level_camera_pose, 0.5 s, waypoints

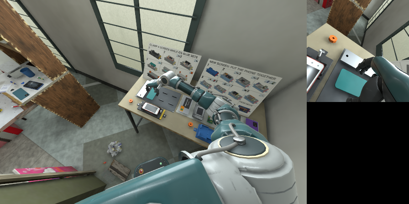R -6 636 495, 1 100 0, -84 1 55, 67, tips 15 6 124, 23 88 125, 6 88 125, -10 40 66, -21 39 59. Base. Head -18 57. Camera 692, 0 84 54, 100 0 0
R498659374501600500416501555067t500500500i500500500m500500500r500500500l500500500 B500500500 E500500

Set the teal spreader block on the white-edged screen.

R499662379501600500410500545067i500501500m500499500
